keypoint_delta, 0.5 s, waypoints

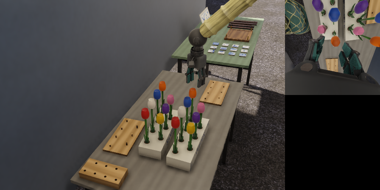R 232 726 1273, 0 100 0, -70 0 71, 56. Base. Camera 1043, -3 53 85, 100 5 0

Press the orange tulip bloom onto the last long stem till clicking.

R573464440533499467469500532 B500500500
